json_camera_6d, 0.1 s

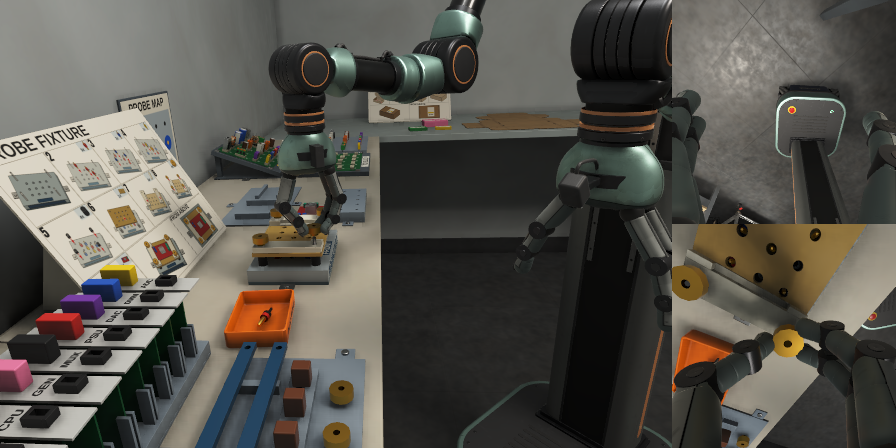R -38 1 732, 5 94 34, 88 -20 42, 15, tips 0 -16 145, 12 17 146, -12 17 146. L 261 61 474, 5 94 35, -61 -25 75, 126, tips 0 75 145, 12 -74 147, -12 -74 147. Base. Camera 348, -5 -94 -35
{"right": {"position": [-0.038, 0.001, 0.732], "rotation": [-0.463, -0.284, 0.839, 0.885, -0.201, 0.420], "gripper": 0.015, "thumb": [0.000, -0.016, 0.145], "index": [0.012, 0.017, 0.146], "middle": [-0.012, 0.017, 0.146]}, "left": {"position": [0.261, 0.061, 0.474], "rotation": [-0.789, 0.251, -0.561, -0.612, -0.246, 0.751], "gripper": 0.126, "thumb": [0.000, 0.075, 0.145], "index": [0.012, -0.074, 0.147], "middle": [-0.012, -0.074, 0.147]}, "base": [0.000, 0.000, 0.000]}

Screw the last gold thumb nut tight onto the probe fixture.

{"right": {"position": [-0.038, 0.006, 0.732], "rotation": [-0.463, -0.279, 0.841, 0.885, -0.202, 0.420], "gripper": 0.000, "thumb": [0.000, -0.007, 0.142], "index": [0.012, 0.008, 0.143], "middle": [-0.012, 0.011, 0.144]}, "left": {"position": [0.261, 0.061, 0.474], "rotation": [-0.789, 0.250, -0.561, -0.612, -0.246, 0.752], "gripper": 0.126, "thumb": [0.000, 0.075, 0.145], "index": [0.012, -0.074, 0.147], "middle": [-0.012, -0.074, 0.147]}, "base": [0.000, 0.000, 0.000]}
